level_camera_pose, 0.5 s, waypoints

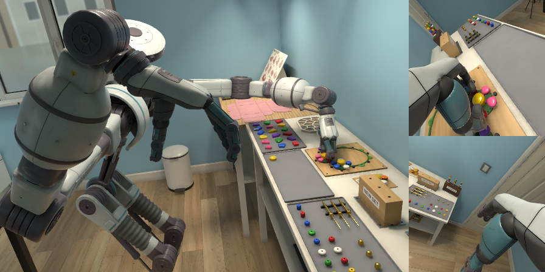R -55 245 545, 0 100 0, 99 0 -15, 119, tips 21 -14 152, 30 130 154, 6 130 155. L 436 663 1262, -1 100 2, 4 -2 100, 19, tips 25 -30 133, 25 -85 135, 9 -54 90. Camera 1546, -5 37 93, 99 13 0
R486561386500600500599500485119t500500500i500500500m500500500 L609666565499600502504498600019t500500500i500500500m500500500

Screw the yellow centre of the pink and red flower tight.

R486562386500600500599500485119 L609666566500600501440499580020m500500503
